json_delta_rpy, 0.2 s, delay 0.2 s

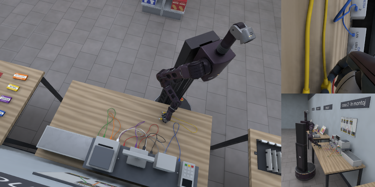R 160 -347 804, -24 -68 -70, 94 -33 0, 5, tips 14 25 91, 15 50 93, 6 36 61, -8 33 55, -17 32 50. Base. Camera 426 -771 2210, -36 23 -90, 43 90 6

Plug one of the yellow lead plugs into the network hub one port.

{"arm": {"grip": 0.00, "thumb": {"thumb_x": 1.1, "thumb_y": 6.6, "thumb_z": -5.4}, "index": {"index_x": 1.2, "index_y": -5.9, "index_z": -5.8}, "middle": {"middle_x": 0.0, "middle_y": 0.5, "middle_z": -1.2}}}
